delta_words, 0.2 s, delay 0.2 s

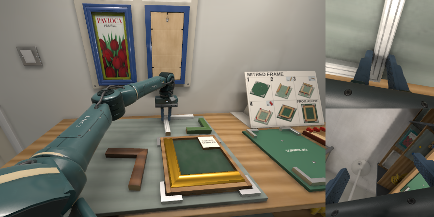R 461 28 -76, 0 100 0, -79 0 61, 110. L 17 325 607, 0 100 0, -100 0 -6, 25. Base. Head 37 24. Camera 365, 0 40 91, 100 0 0

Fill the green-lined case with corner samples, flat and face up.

L up 4 close 12 B500500500 E500500
